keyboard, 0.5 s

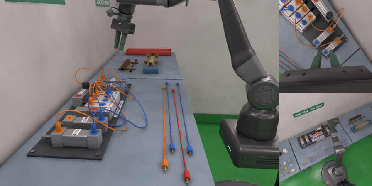R -99 163 1087, -24 97 1, -73 -18 65, 24. Base. Camera 1194, 0 34 94, 100 1 0

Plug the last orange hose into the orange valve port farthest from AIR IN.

> d113 f8 s9 i15 q8 l10
